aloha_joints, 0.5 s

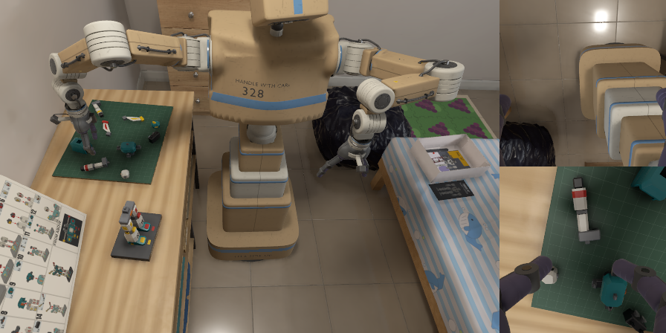R joints 131 27 103 111 48 21 -59, 172 -609 918, 0 0 -100, -99 -12 0, 54, tips 0 -36 146, 0 35 146. L joints 115 32 -99 118 -84 19 -95, 345 220 967, 0 0 -100, 0 -100 0, 126, tips 0 75 146, 0 -74 147. Torso joints 468. Base. Camera 943 -171 1784, -61 9 -79, 6 100 7
[2.010, 0.563, -1.731, 2.054, -1.462, 0.333, -1.659, 1.00, 0.000, 0.075, 0.146, 0.000, -0.074, 0.147, 2.285, 0.469, 1.794, 1.931, 0.839, 0.372, -1.025, 0.43, 0.000, -0.036, 0.146, 0.000, 0.035, 0.146, 0.468, 0.000, 0.000, 0.000]

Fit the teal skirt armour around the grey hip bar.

[2.009, 0.563, -1.733, 2.052, -1.463, 0.332, -1.661, 1.00, 0.000, 0.075, 0.146, 0.000, -0.074, 0.147, 2.364, 0.872, 1.705, 1.576, 0.810, 0.455, -0.737, 0.43, 0.000, -0.036, 0.146, 0.000, 0.035, 0.147, 0.468, 0.000, 0.000, 0.000]
